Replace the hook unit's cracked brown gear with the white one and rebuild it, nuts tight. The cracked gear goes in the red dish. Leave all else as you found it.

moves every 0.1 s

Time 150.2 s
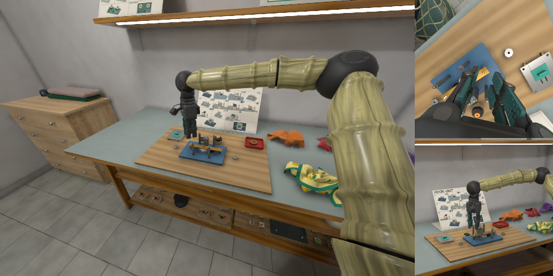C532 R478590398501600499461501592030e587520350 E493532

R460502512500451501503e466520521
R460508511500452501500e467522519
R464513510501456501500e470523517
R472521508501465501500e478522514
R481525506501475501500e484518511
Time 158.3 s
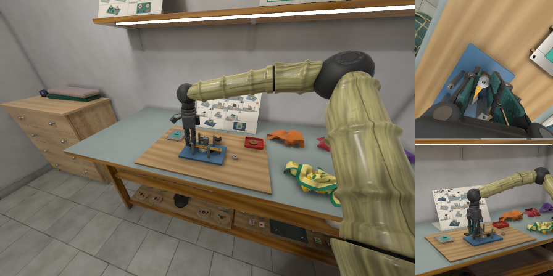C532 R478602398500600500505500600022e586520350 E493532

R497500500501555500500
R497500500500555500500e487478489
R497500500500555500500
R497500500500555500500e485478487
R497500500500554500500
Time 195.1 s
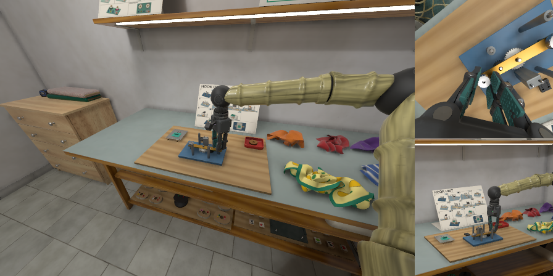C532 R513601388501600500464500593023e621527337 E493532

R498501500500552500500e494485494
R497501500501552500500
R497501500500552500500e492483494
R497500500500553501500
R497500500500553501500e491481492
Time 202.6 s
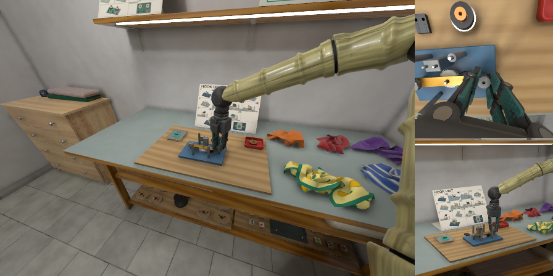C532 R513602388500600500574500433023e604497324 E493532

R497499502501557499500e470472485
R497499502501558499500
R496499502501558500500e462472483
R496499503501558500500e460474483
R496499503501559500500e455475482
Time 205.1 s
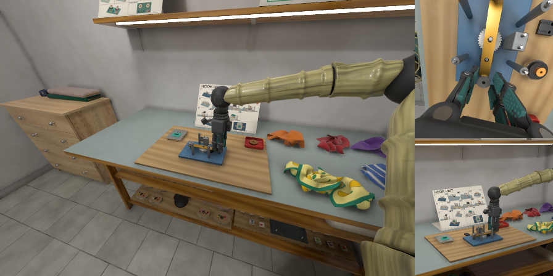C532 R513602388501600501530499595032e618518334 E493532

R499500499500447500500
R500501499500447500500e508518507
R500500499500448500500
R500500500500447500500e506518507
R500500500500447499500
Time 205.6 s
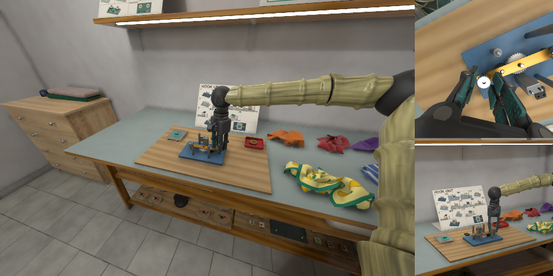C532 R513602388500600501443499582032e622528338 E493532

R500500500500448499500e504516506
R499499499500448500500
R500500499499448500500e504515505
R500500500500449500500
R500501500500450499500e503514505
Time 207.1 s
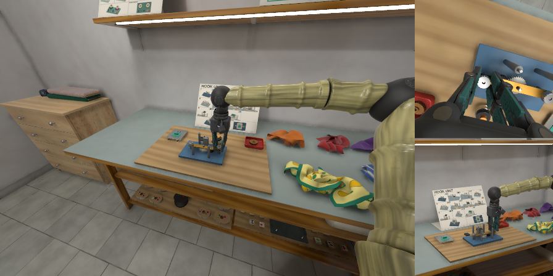C532 R513602388501600501407500538023e623533339 E493532

R500499500501552500494
R500499500501553500500e496484494
R500499500500553500500
R500499500500553500500e495485494
R500499500501553500500
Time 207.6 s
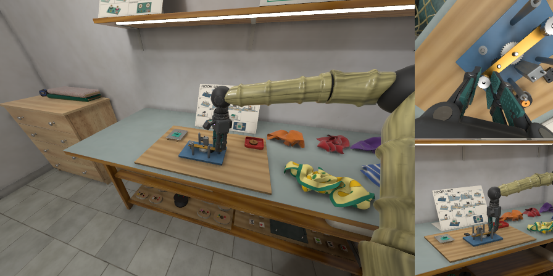C532 R513602388500600501472500596022e621525337 E493532

R500499500501553500500e494483493
R500499500500553500500
R500499500500553500500e491481493
R500499500500553500500
R499499500500553500500e489480492
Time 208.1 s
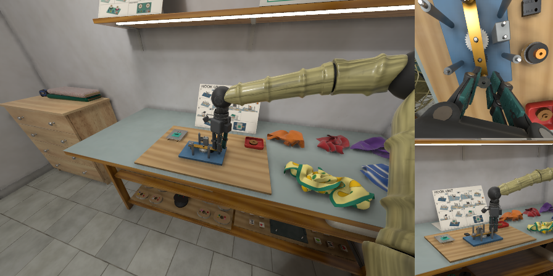C532 R513602388500600501574500567022e617515332 E493532

R499499500500553500500
R499499500500555500500e486478490
R499499500500555500500
R499499500500555500500e482476489
R498499500500555500500
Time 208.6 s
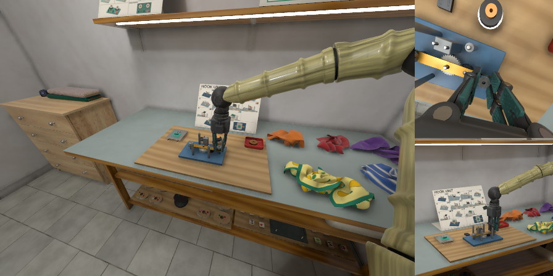C532 R513602388500600501598500480022e609503327 E493532

R498499501500556500500e477474487
R498499501500556500500
R497499501500556500500e470473485
R497499501500558500500e466473485
R497499502500559500500e462472484
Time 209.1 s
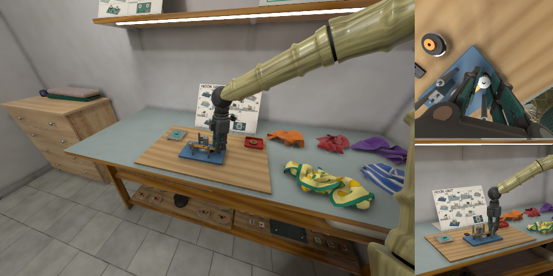C532 R513602388500600500517500401022e594488319 E493532

R496499502501558500500e458473483
R496499503501558499500e454474482
R496499503501553500500e455478483
R496499503501532500500e467485487
R496499503502504500510e486495495
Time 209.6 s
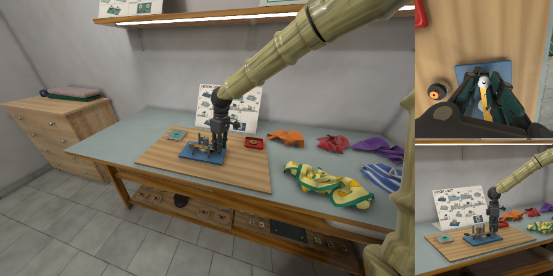C532 R513603388501600500439500421022e573476310 E493532

R497499503501474500500e515506506
R498500501501451500500
R501501499500442501500e545524518
R501500498500441501500e547528519
R501500499500442500500e541529518
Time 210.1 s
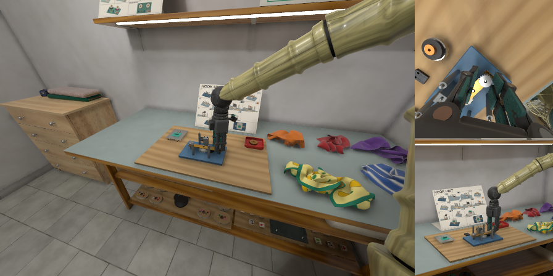C532 R513602388500600501528501404033e590485317 E493532

R500500499500442500500
R500500499500442500500e532529517
R500500499500442500500
R500501500500443500500e525529515
R500500500500444500500
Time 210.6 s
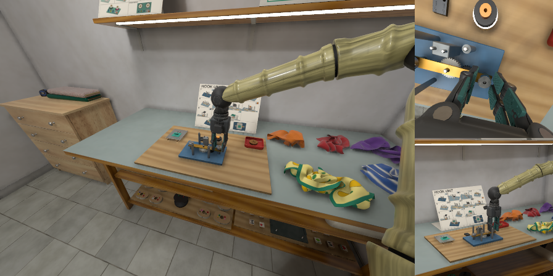C532 R513602388500600501596500471033e607500326 E493532

R500500500500444500500e519526513
R500500499500445500500e517525513
R500500500500446499500e514523511
R500500500500447499500
R499500499500448500500e511521509
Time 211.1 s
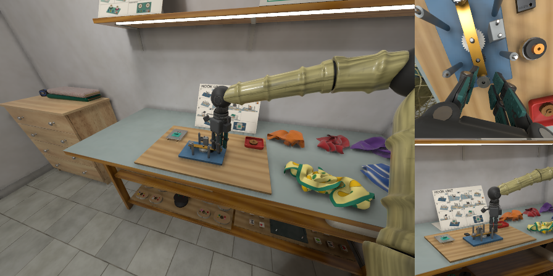C532 R513602388501600501566499576033e615513332 E493532

R500500499500447500500
R501501500500447500500e510520508
R500500499500447500500
R500500500500448500500e507519507
R500500500500447499500
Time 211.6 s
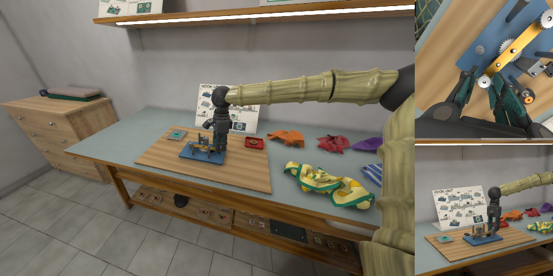C532 R513602388500600501471499596033e621524336 E493532

R499500500500447499500e505517507
R499499499500447500500
R500500499500447500500e506516506
R500500500500448500500
R500501500499449499500e503515506
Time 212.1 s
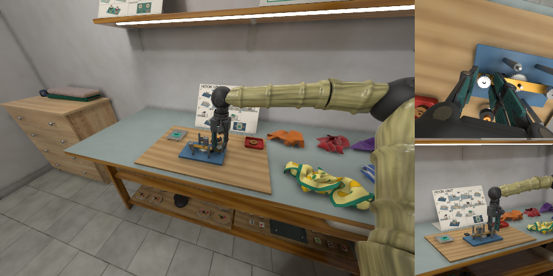C532 R513602388500600501404500527033e623533339 E493532

R500500500500449499500
R500500500500449500500e503514505
R500499499500457500500
R500500500500477500500
R499500500
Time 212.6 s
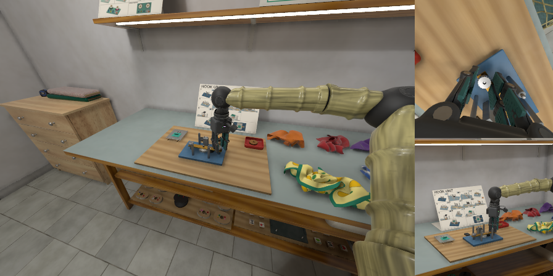C532 R513602388500600502409501459033e625538341 E493532

hold
hold
R500500500500522500486e498496499
R500500500500543500500
R499499499500550500500e497488496
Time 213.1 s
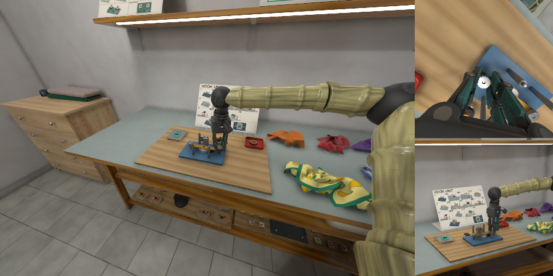C532 R513602388501600501400501500023e624536341 E493532

R500499500500551500500
R500499500500551500500e497486495
R500499500500552500494
R500499500500553500500e496485494
R500499500500554500500
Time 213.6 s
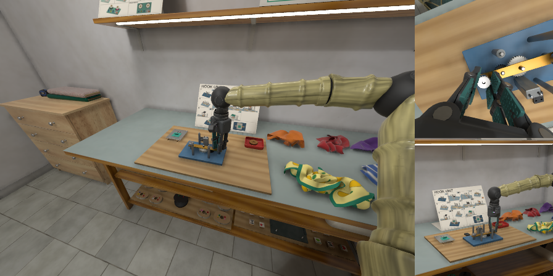C532 R513602388500600501445500584023e622529338 E493532

R500499500500553500500e495484494
R500499500500553500500
R500499500500553500500e493483493
R500499500500553499500e492484493
R500499500500553499500
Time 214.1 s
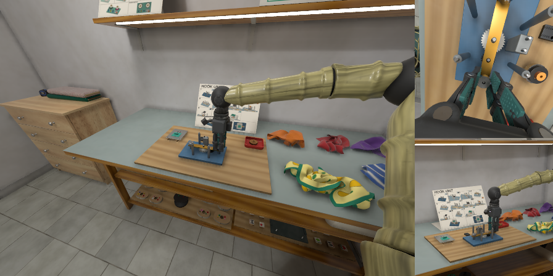C532 R513602388500600500542500591023e618519334 E493532

R500499500500553500500e490480492
R499499500500553500500
R499499500500554500500e487478491
R499499500500554500500e487479491
R499499500500555500500e484477490
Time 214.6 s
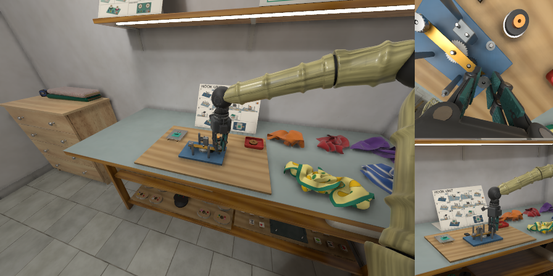C532 R513603388500600501599500511023e612508329 E493532

R499499500500556500500
R498499500500556500500e478475488
R498499500499557499500
R498499501499558500500e473473486
R497499501500558499500e470473485
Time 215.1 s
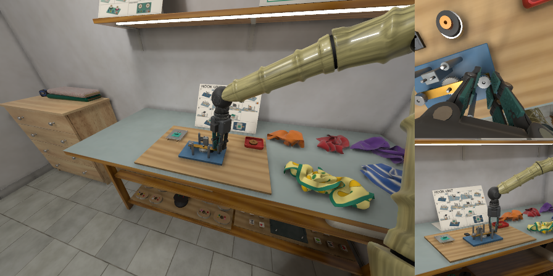C532 R513603388500600500556500417023e600494322 E493532

R497499501501558499500
R497500502501558500500e462472483
R496500502501558500500e460474483
R496500503501559500500e455475482
R496500503501551499500e456479483
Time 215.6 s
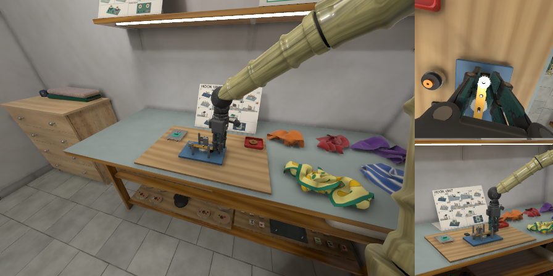C532 R513603388500600500451500413023e580479313 E493532

R496500503501529499500e468486488
R496499503502502500510e488495495
R497499503501472501509e516507506
R497499502501452501500e537517515
R500501499500445500500
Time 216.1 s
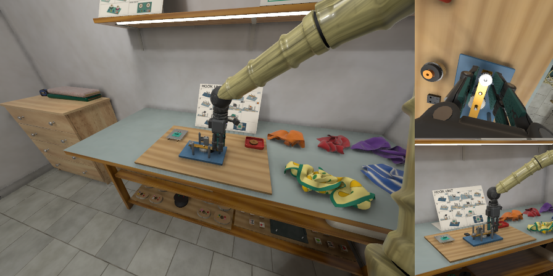C533 R513602389501600500472501404032e580479313 E493532

R501500498500443500500e542525518
R500500499500443501500
R501501500500445501500e537528517
R500500499500445500500
R500500499500445500500e528528515
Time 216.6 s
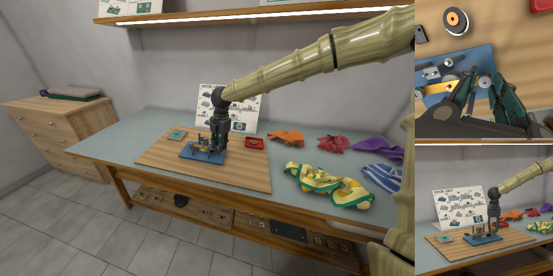C532 R513602388500600501579500438032e600493322 E493532

R500500499500445500500e527529515
R501501500500444500500
R500500500500444500500e519526513
R499500499500445500500
R500500500500446500500e515524511
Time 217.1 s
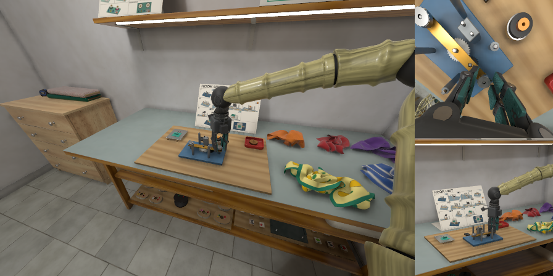C532 R513602388500600501596500528032e612508329 E493532

R500500500500447500500
R500500500500447500500e512522510
R499500499500447500500
R500500499500447500500e509520509
R500500500500447499500
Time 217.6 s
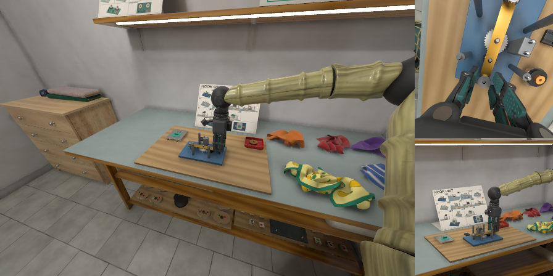C532 R513602388500600501516499599032e619520334 E493532

R500500500500447500500e508520508
R499500499500447500500
R500501499500447500500e506517506
R500500500500447500500
R500500500500448500500e505516506
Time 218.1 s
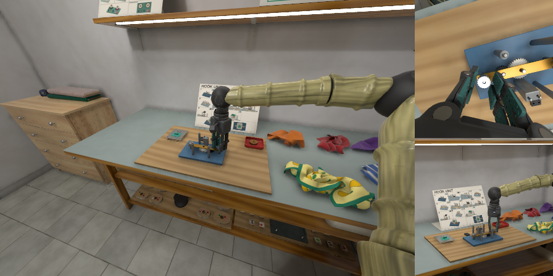C532 R513602388500600501425500566032e622529338 E493532

R500500500500449499500
R500500500500461500500e503512504
R500499499500481500500
hold
R499500500
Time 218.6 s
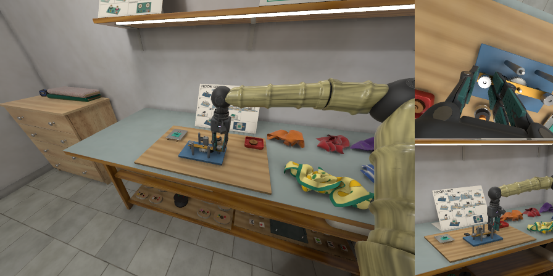C532 R513602388501600501403500525032e624533339 E493532

hold
hold
R500500500500523500481
R499500500500545500500e496488496
R498498499500551500500
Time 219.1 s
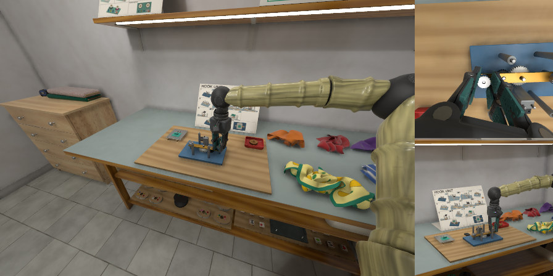C532 R513602388501600501423500564022e623530339 E493532

R499499499500552500500e495485495
R499499499500552500500
R499499499500552500500e495485494
R499499499500552500500
R499499500500552500500e493483493
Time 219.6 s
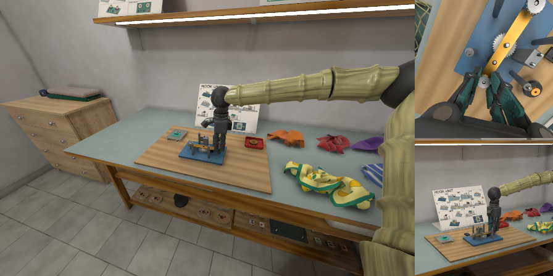C532 R513602388500600500512500599022e619522335 E493532

R499499500500552500500
R499499500500552500500e491481493
R498499500500553500500
R498499500500553500500e488479491
R498499500500554500500e488480491
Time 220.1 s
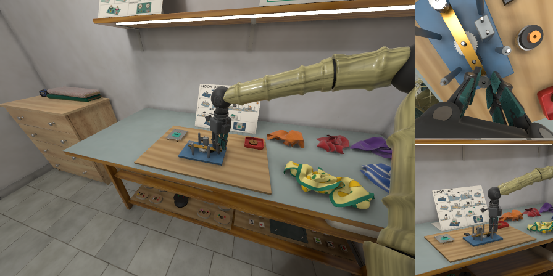C532 R513603388500600500590500543022e614511331 E493532

R498499500500555500500e486478490
R498499500500548500500
R498499500500534500500e489485493
R498499500500525500500
R498499500500522500500
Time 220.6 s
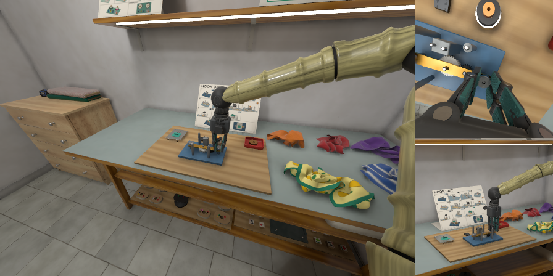C532 R513603388500600500596500472022e607502326 E493532

R498499500500521500500e491491496
R497499500500521500500
R497499500500522500500
R497499500500522500500e491491496
R497499501500521500500
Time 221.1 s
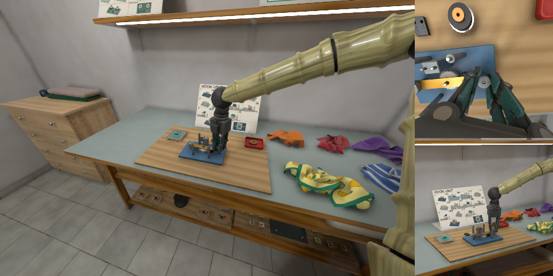C532 R513603388500600500576500436022e603496323 E493532

R497499501500521500500
R497499501500522500500
R497499501500522500500e488491495
R497499501500521500500
R497499501500521500500
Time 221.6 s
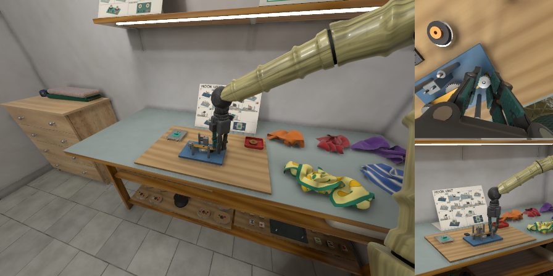C532 R513603388500600500544500410022e596490320 E493532

R497499501500522500500e486490495
R497499502500522500500
R497499502500521500500
R496499502500521500500e485491494
R496499502500522500500e486491494
